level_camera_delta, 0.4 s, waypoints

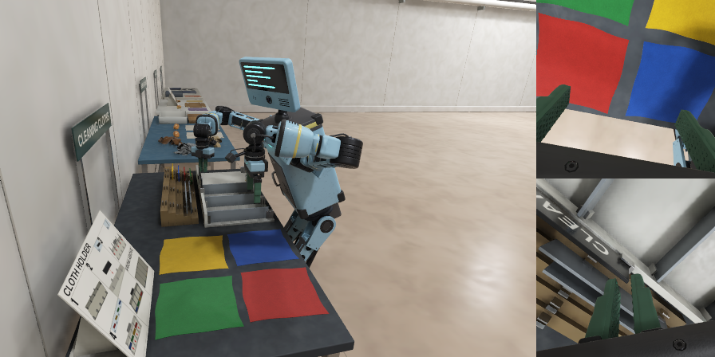R -320 561 1643, 0 100 0, 93 0 -36, 13. L -34 432 1042, 0 100 0, -24 0 97, 110. Base. Camera 743, 1 34 94, 100 -4 0

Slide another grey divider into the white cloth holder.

R442505435499446501500 L500500500 B500500500
